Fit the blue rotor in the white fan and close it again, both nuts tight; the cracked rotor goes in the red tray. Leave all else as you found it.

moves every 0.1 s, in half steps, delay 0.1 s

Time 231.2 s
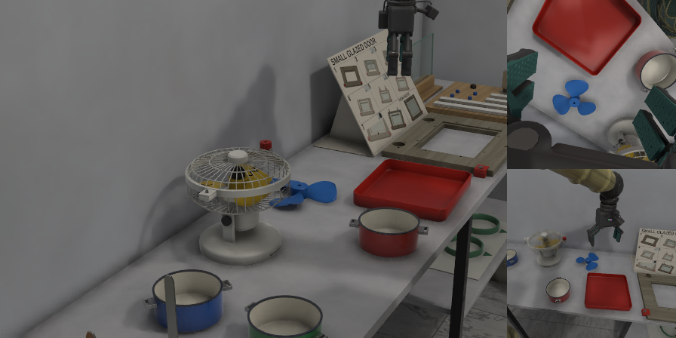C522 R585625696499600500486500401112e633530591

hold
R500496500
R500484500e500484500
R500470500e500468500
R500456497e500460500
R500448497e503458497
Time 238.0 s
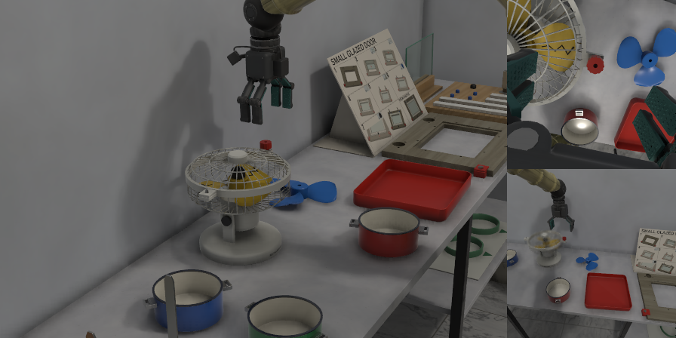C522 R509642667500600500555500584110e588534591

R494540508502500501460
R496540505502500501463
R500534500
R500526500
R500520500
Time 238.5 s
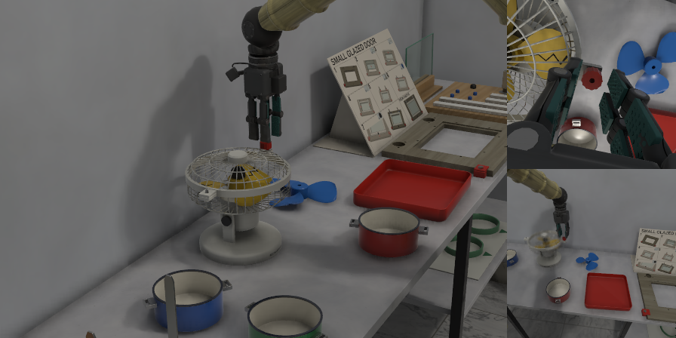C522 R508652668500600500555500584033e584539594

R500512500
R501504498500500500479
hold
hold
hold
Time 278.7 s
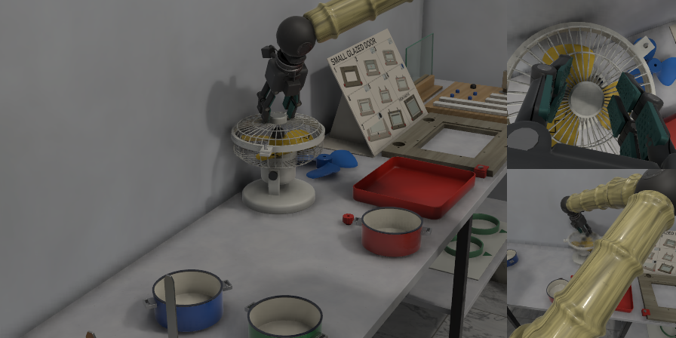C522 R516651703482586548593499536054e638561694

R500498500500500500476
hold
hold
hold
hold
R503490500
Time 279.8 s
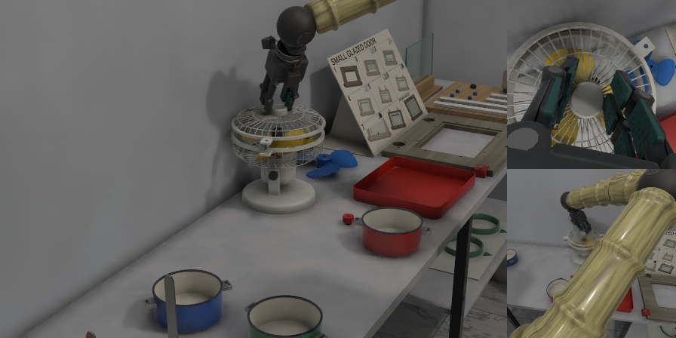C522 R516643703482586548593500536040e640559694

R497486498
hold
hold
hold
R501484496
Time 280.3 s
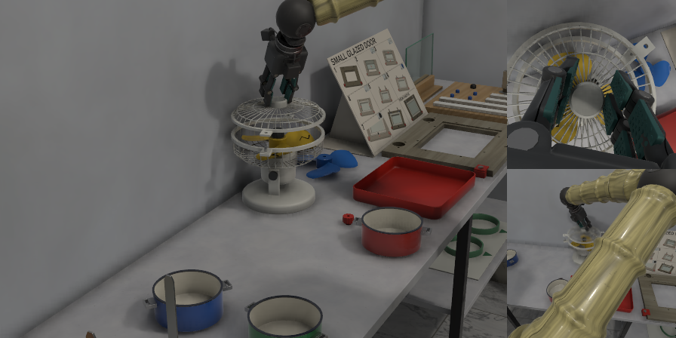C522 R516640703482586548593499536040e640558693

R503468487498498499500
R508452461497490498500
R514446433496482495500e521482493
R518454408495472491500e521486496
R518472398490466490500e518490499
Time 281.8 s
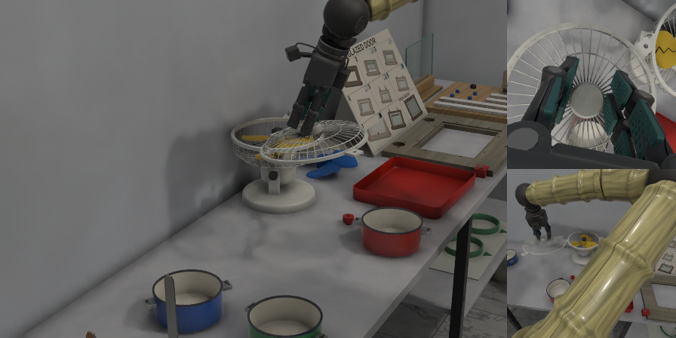C522 R529636634466593511530499595040e646555693

R519554403495456504500e474522505
R518560408495456506500e471526505
R517568412495458509500e465530506
R517576419497458510500e459534504
R514584430497458510500e460542509
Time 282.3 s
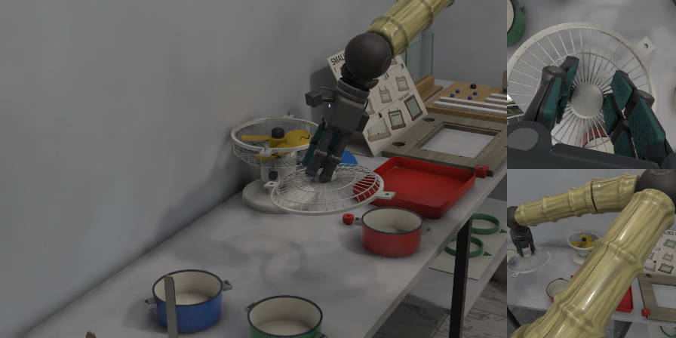C522 R534654607459591492486503599040e636562694

R512590439499458512500e457548510
R511596450497460513500e457554510
R508602461497466513500e459560511
R505602474500476510500e459564511
R505594486501486506500e463562509
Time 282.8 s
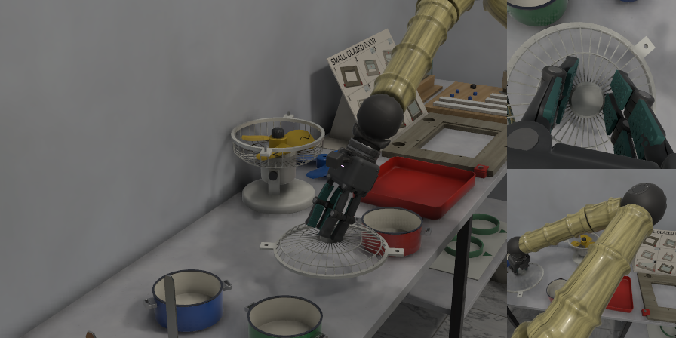C522 R536680595455586478455500589040e624576696

R504572495e473550509
R501546498
R501530498
R501524498
hold
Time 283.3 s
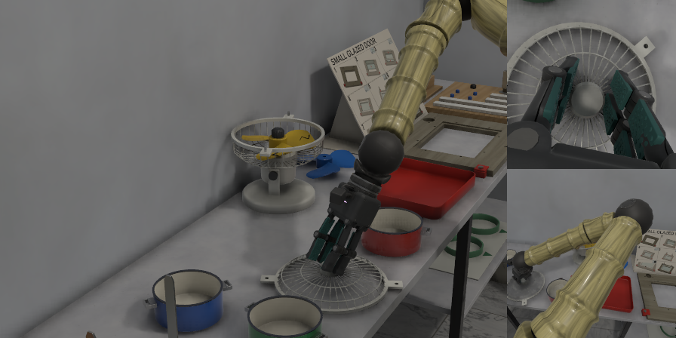C522 R537693594454586476453499588040e619585697

R500502500500500500514
hold
R501500498
hold
hold
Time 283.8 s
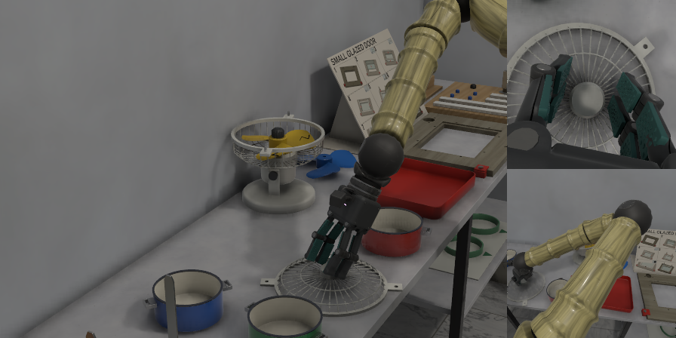C522 R537694594454586476453499588054e618586697

R500500500
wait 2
R500486500
R500470500498500499500
R499446507495508496500e529468502
R497426520492520491492e544462506
R492418539483542482500e553462510
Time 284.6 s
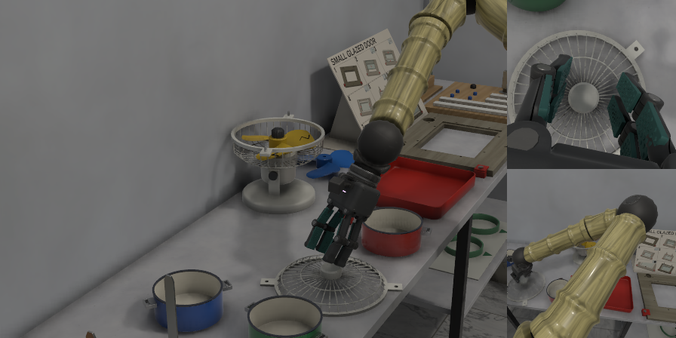C522 R536683597455586476459504591048e625579697

R489420557475564473500e557470514
R485430572473576469500e555484517
R483438581472580468500
R482446585473584469500
R481452589478586470500
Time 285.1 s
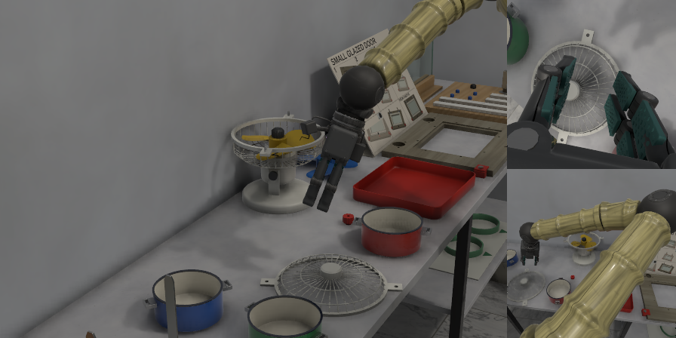C522 R533666614464591481522529593046e637575701

R482456595479588471500e532486505
R484460596481588472500e526488502
R481464599482590474500e518482496
R481468597484590475500e509478492
R481470597488590476500e504474488
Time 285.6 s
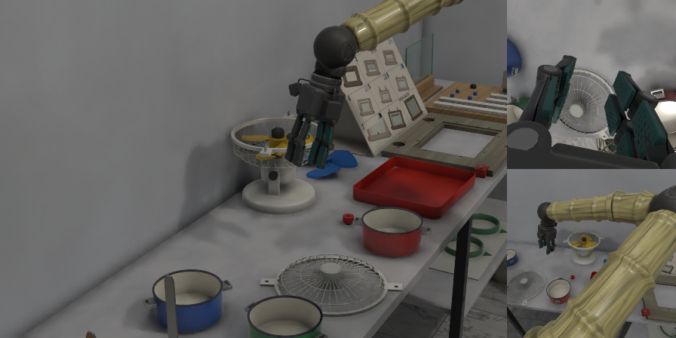C522 R529654640476596487588528537046e645571702

R481472597491590475500e495472484
R478476600493592477500e489472481
R480478601496592479500e486470479
R480480601498592480500e481470475
R480484601499592482500e474472475
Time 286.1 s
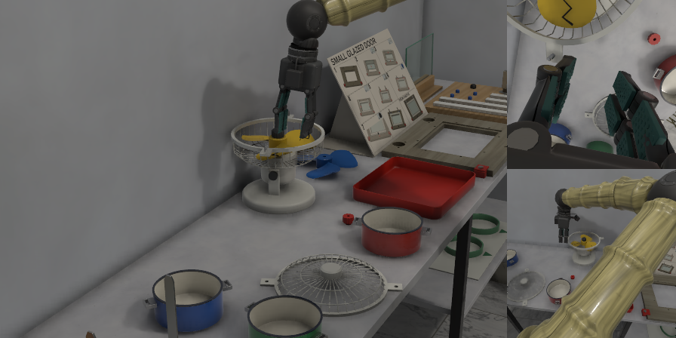C522 R524647667488599493588507454046e645564698

R479488602502592484500e468474473
R480492601504588485500e464478472
R481500597507572488500e463492479
R483506588506552492500
R488516561504530495500
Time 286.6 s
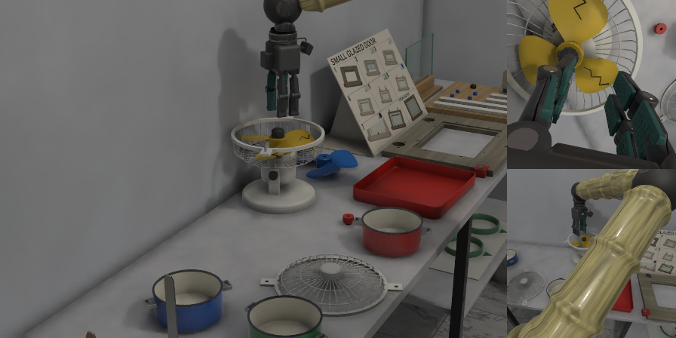C522 R518646696499600499528499404046e635560692

R494518534504512498500
R497512510
R500502500
hold
hold
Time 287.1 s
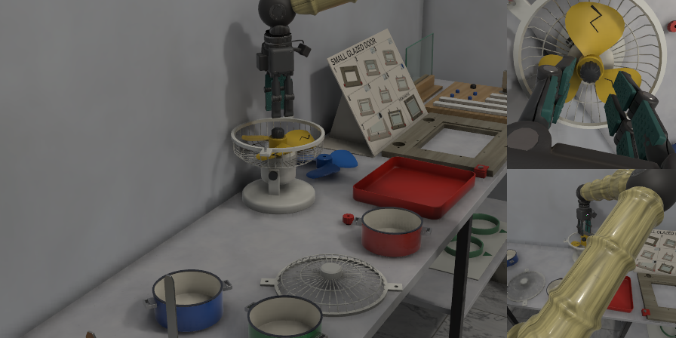C522 R517648701500600500523500403046e633561691

R498510499500500500492
R497520498
R497532498
R496540499
R498540499
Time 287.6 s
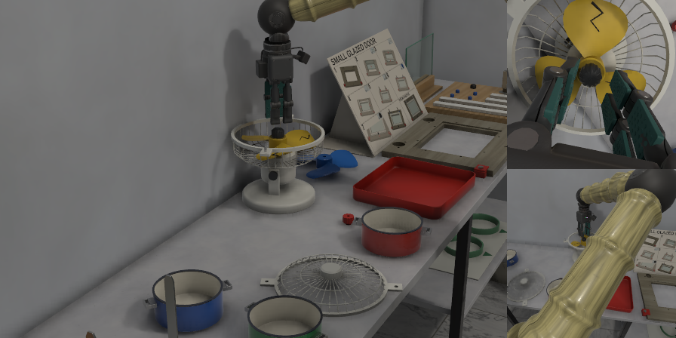C522 R517654701500600500523500403038e632562692

R498536499e494518508
R500528497
R501520498
R501510498
hold
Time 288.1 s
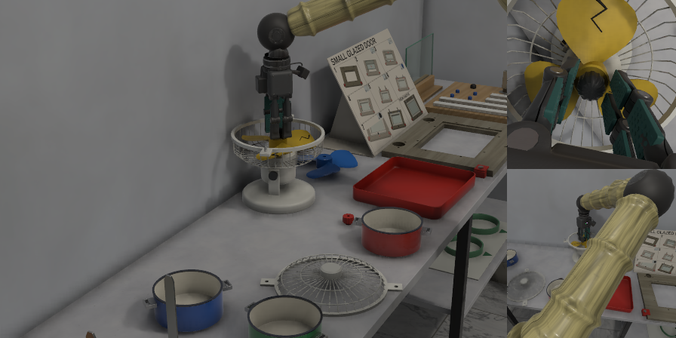C522 R516662701500600500523500403038e630565693

hold
R500498500500500500478
hold
R500500497
R500500497
hold
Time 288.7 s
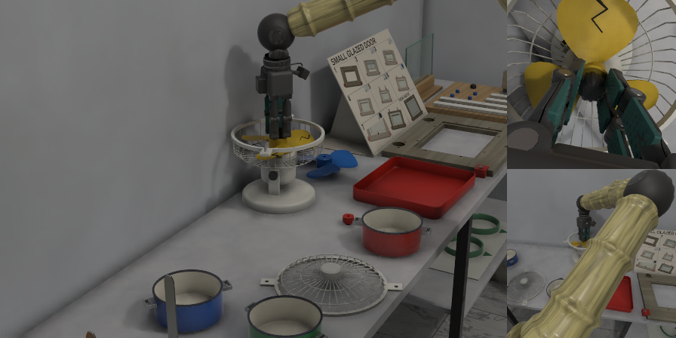C522 R516662701500600500523500403027e630565693

hold
R500498497
R500492497
R500488497
R500482497
R500476497
R500470497
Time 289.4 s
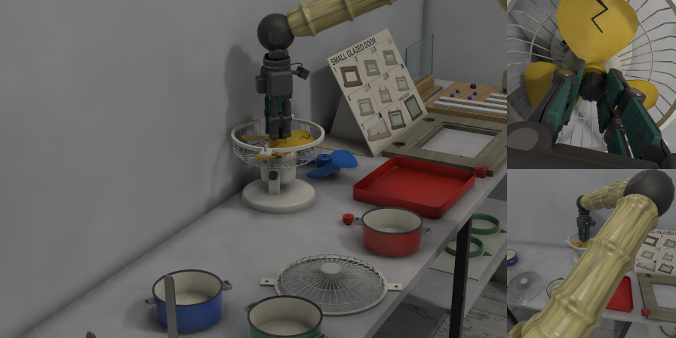C522 R516662701501600500523500403026e630565693

R500470497
hold
R501482498
R500484497
hold
hold
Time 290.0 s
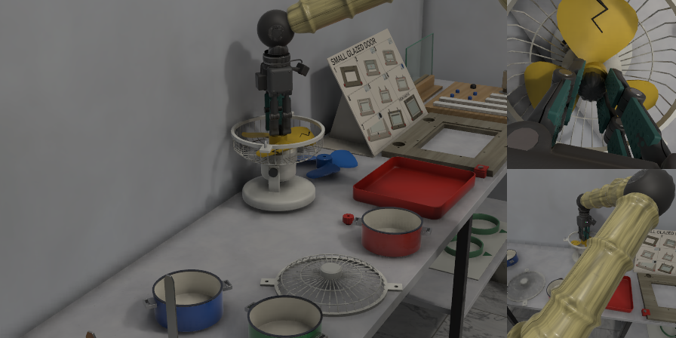C522 R516660701501600500523500403026e630564693

hold
R500484490502508501500
R499484482502520501500
R500484467500538500500e498480486
R500482454500552500500e495474481
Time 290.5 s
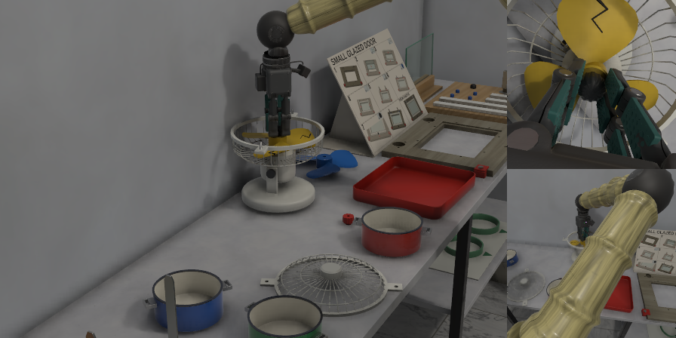C522 R516660699501600501511500401026e630563691

R501474450500558500500
R499474449500564500500
R498478450502564501500
R499486449502564501500e484466465
R498486450500564500500
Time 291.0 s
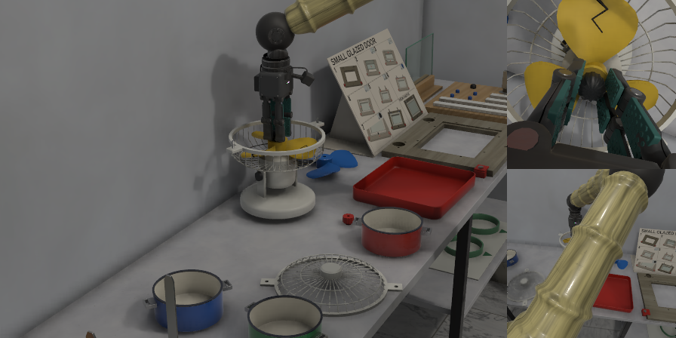C522 R515658686500600500454501411026e626554683

R497486452500564500500
R492486451502564501500
R491484450502564501500
R491484453502564501500e474470452
R492486458500562500500
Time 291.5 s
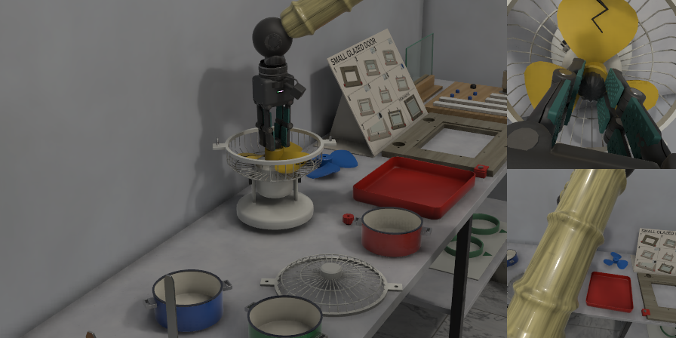C522 R513658672500600500408500461026e618543668

R489488459500562500500
R486486456502564501500
R484484455503564500500e468476437
R483484459503564500500
R484486462500564500500
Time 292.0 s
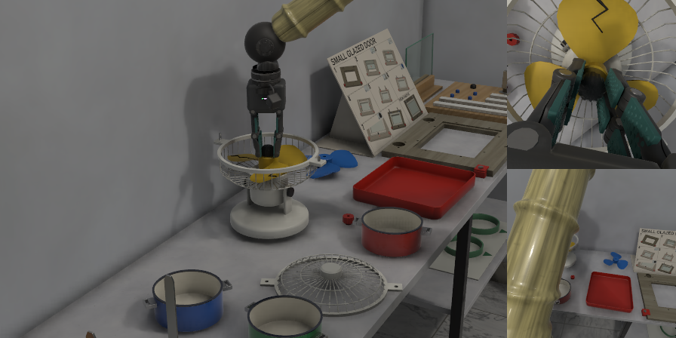C522 R509658662501600500401501515026e612537655

R480488464502564501500
R478486463502564501500e466488436
R477486462503564500500e465492437
R477486464502564501500
R476488466502562501500
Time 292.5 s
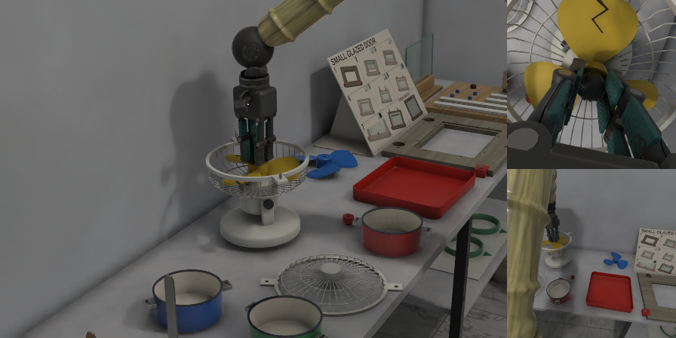C522 R503658652501600500429501570026e602534638

R473486466503562500500
R473486466503562500500
R475486468502562501500
R476488469502560501500e465508417
R480488477503548500500e465512412
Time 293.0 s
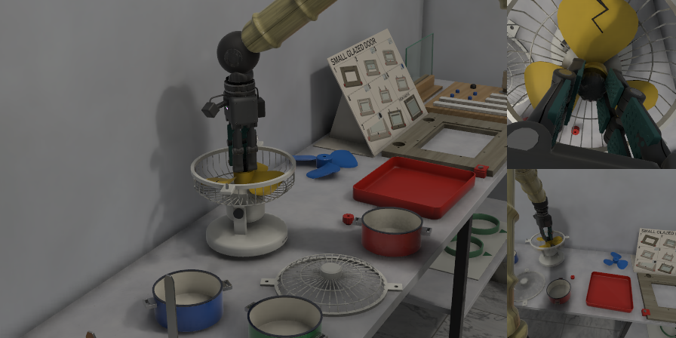C522 R495659643500600500482500598026e593534619

R486490482503530500500e472510425
R496492492503514500500e482508458
R501496498e491506485
R503500502e494506498
R503500500e494504501
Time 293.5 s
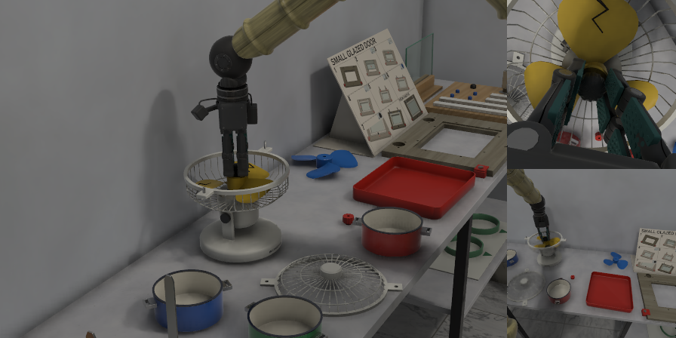C522 R492660641501600501503499600026e587537604

R502498497500500500500e496502502
R502500497e494504501
hold
R500500497
hold
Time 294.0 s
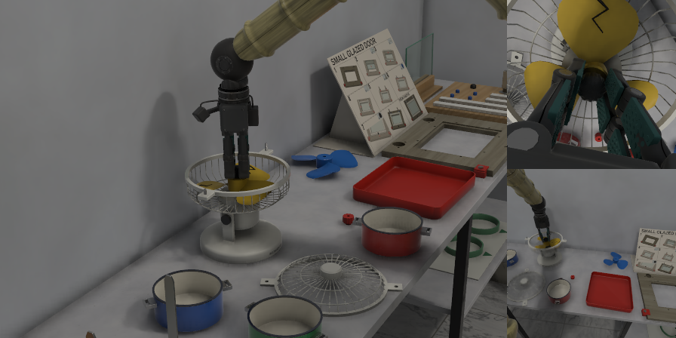C522 R492661641500600500503500600026e586538604

hold
R498500496500488500500
R498500496500474500500
R499500494498462499500
R504500495500452497500
R506496495500448497500
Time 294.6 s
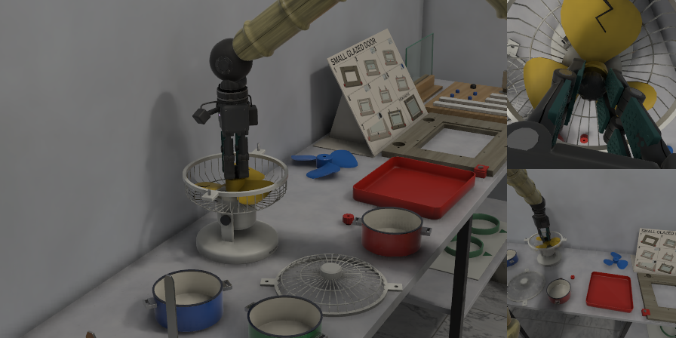C522 R491661641500600500481499598026e587537607

R506492502500450500500
R503490502498456499500
R502488501500468500500
R502486497500482500500e506498522
R502486497e504500518
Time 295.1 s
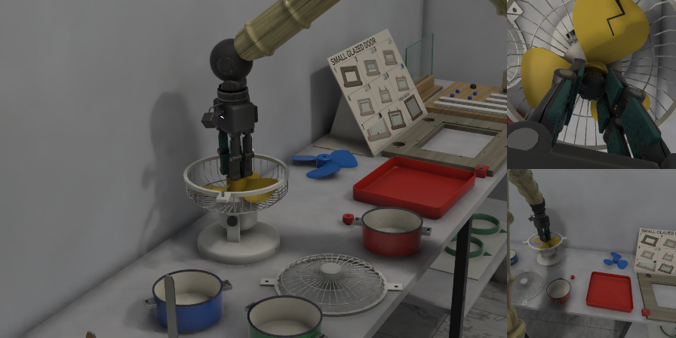C522 R492661641501600501446500584025e589537615

Re501500506
hold
R501488496500500500500
R501488496500498500500
R501488496500490500500
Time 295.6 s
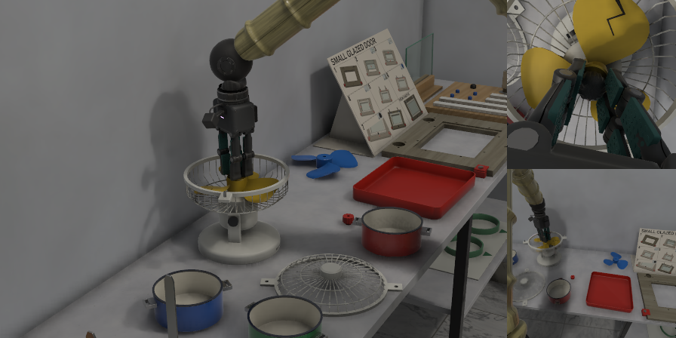C522 R492661641501600501446500584025e589537616

R501488498499480502500
R501488498498468499500
R503488500498460499500
R502488497497464500500
R504488498498474499500
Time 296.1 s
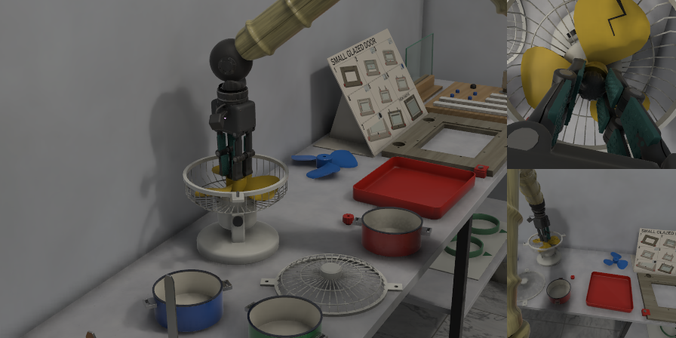C522 R492661640500600500426500567025e591537620

R501488498500486500500
hold
hold
hold
hold
hold
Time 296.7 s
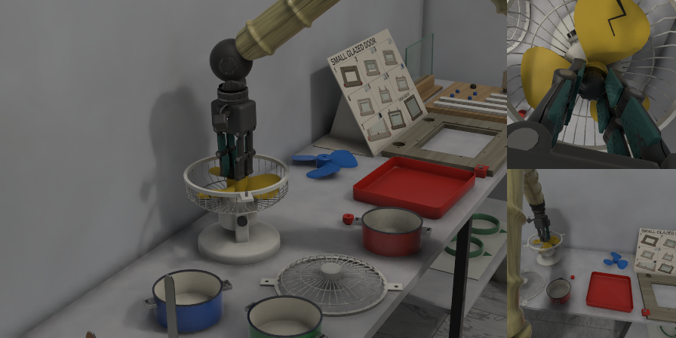C522 R492661641501600501420500560025e591537622

R501488498500514500500
R501486498500528500500
R503486500500542500500
R503486500500552500500
R504486498501556498500e490498467
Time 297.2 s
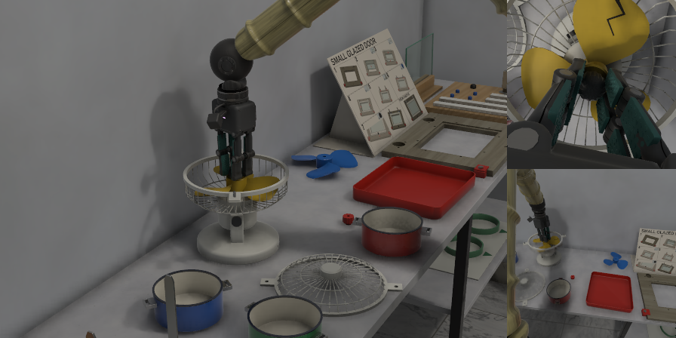C522 R492661641500600500438500578025e590537619

R504486498500556500500e490498470
R503486500502552501500e491498465
R503488500503544500500e490502467
R501492496500524500500e492504481
R500496497e496500495
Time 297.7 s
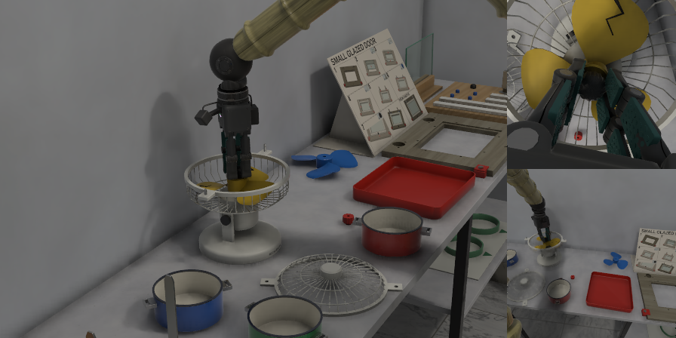C522 R492661640501600500480500598025e587537609

R502500501502500501500e496502499
R502502501
hold
hold
R500508500
R502510501500496500500
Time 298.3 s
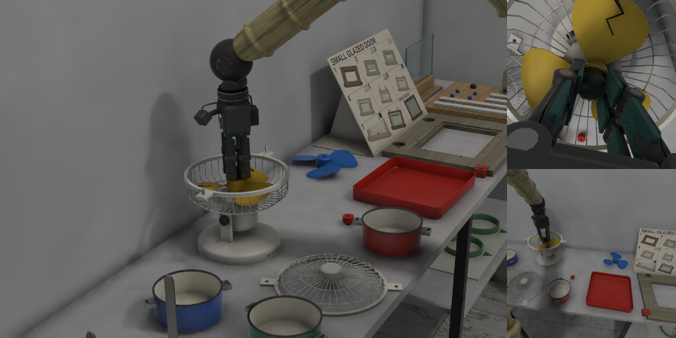C522 R492661640501600500481500598025e587537609

R502512501500484500500
R502512501500466500500
R500512500500456500500
R500512500500452500500
R500512500500458500500
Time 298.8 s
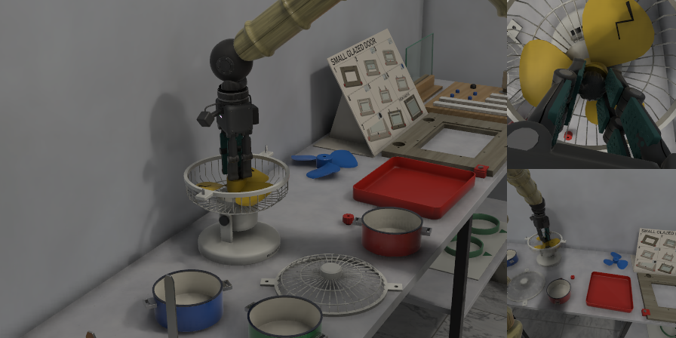C522 R492661640501600500462500592025e588537612

R502512501500466500500
R502512501500480500500
R500512500500492500500
hold
R502512501
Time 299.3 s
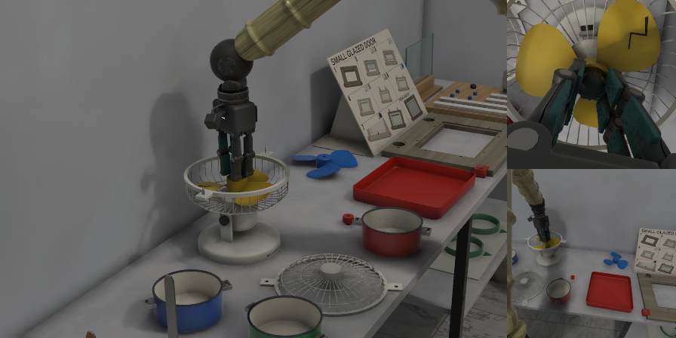C522 R492661640501600500440500580025e589537617

R500512500500494500500
R502510501500468500500e501508531
R502510501500436500500
R502508501498408499500
R502508501498392499500e513518578
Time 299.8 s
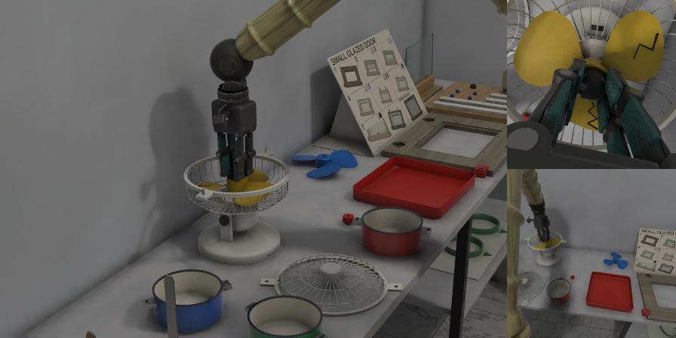C522 R492661640501600501418500557025e591538622

R500506500498384499500e515524588
R500504500497382498500
R500504500497382498500
R500504500497382498500
R500504500498384499500e510542576
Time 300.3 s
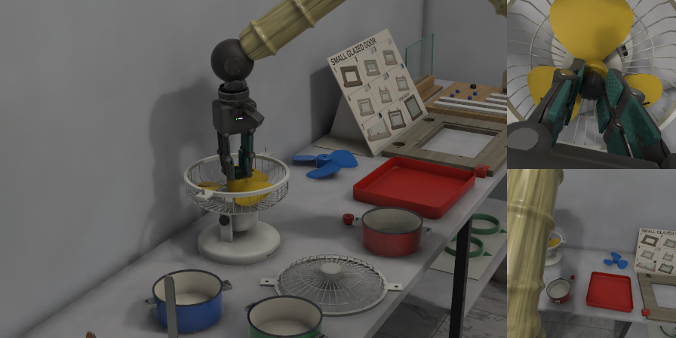C522 R492662640500600501417500444025e596544645

R500502500498384499500
R499502502498382499500
R499502502500380497500e505548562
R500502500500386497500
R499502502498388499500
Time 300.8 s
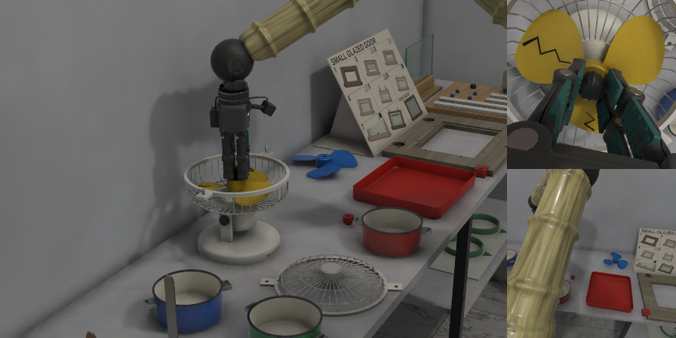C522 R492662640500600501501501400025e599553660

R499502502498388499500
R499502502498388499500e503548545
R499502502498390499500
R497502500498388499500
R498502499500388497500e500544533
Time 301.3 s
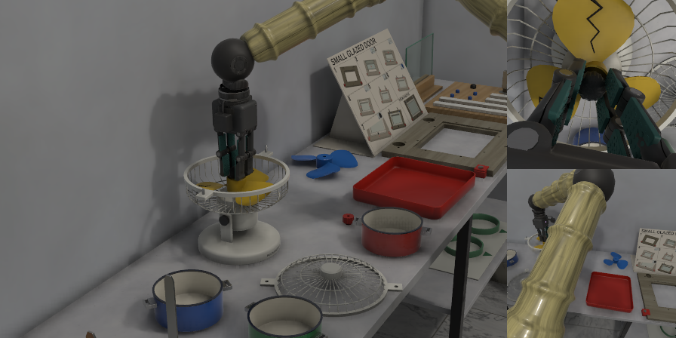C522 R492662641500600501587500450025e601563671

R498502499500392497500
R500502500498394499500
R498502499500394497500
R498502499500392497500e497540523
R498500499500392497500
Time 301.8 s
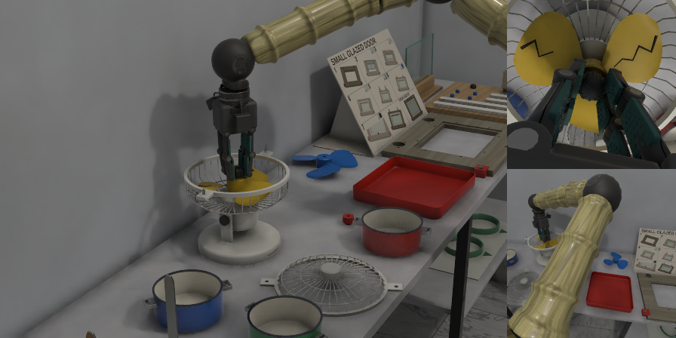C522 R493662641500600501588500547025e602571678

R498502499500392497500
R497500498500392497500e496534515
R497500498500394497500
R498500499498404499500
R500500497500420500500
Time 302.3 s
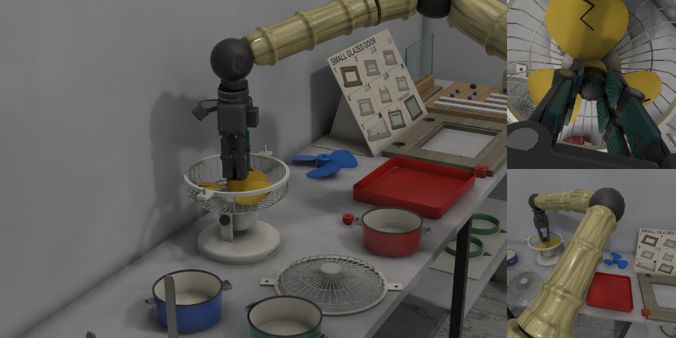C522 R493662641501600500510500600025e602580683

R498500496500450500500
Re496516505
hold
hold
R497498498500498500512
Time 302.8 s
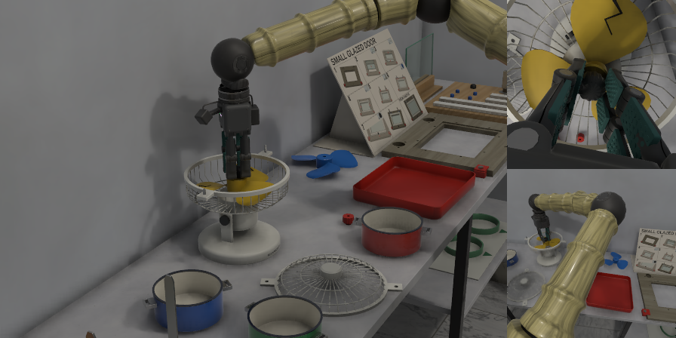C522 R493662641500600501481500598025e602583684

R498506499500500500500
R500498500500506500500
R504490501500518500500
R506488502500552500500
R504496501500584500500
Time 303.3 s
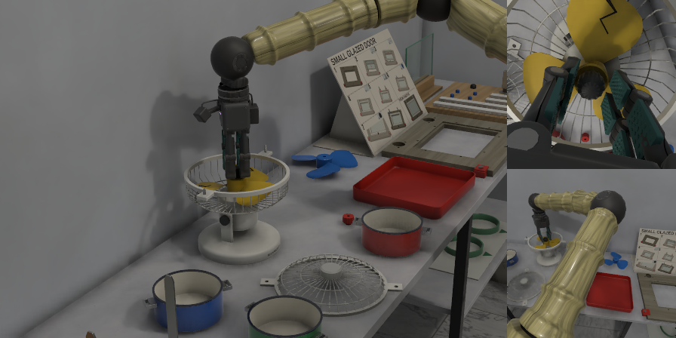C522 R493661641500600500492500600037e602582684

R500498500500600500500e501474488
R498500499500604500500
R500500500502608501500e499474484
R500498497502608501500
R501498498500606500500
